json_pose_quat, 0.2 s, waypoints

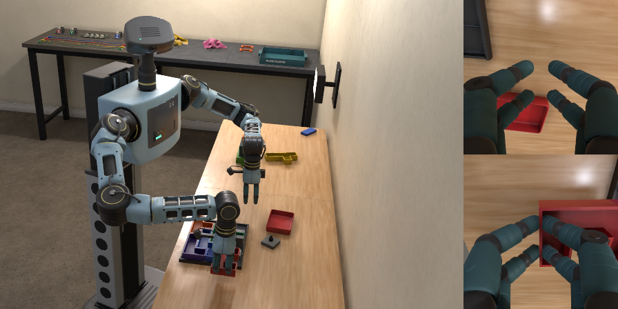R 503 -295 86, -1 0 -100, -30 95 1, 0, tips 19 -6 130, 19 6 130, -19 6 130, -19 -6 130. L 415 126 75, 3 1 -100, -38 93 0, 14, tips 19 15 131, 19 -15 131, -19 -15 131, -19 15 131. Base. Camera 962 -1339 1034, -36 82 -45, 91 42 5
{"right": {"position": [0.503, -0.295, 0.086], "rotation": [0.005, 0.152, -0.988, -0.003], "gripper": 0.000, "thumb": [0.019, -0.006, 0.130], "index": [0.019, 0.006, 0.130], "middle": [-0.019, 0.006, 0.130], "ring": [-0.019, -0.006, 0.130]}, "left": {"position": [0.415, 0.126, 0.075], "rotation": [0.017, -0.192, 0.981, 0.002], "gripper": 0.014, "thumb": [0.019, 0.015, 0.131], "index": [0.019, -0.015, 0.131], "middle": [-0.019, -0.015, 0.131], "ring": [-0.019, 0.015, 0.131]}, "base": [0.000, 0.000, 0.000]}

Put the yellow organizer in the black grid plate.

{"right": {"position": [0.495, -0.271, 0.084], "rotation": [0.006, 0.153, -0.988, -0.004], "thumb": [0.019, 0.015, 0.118], "index": [0.019, -0.029, 0.102], "middle": [-0.019, -0.030, 0.101], "ring": [-0.019, 0.028, 0.103]}, "left": {"position": [0.404, 0.211, 0.075], "rotation": [0.017, -0.208, 0.978, 0.013], "index": [0.019, -0.016, 0.131], "middle": [-0.019, -0.016, 0.131]}}
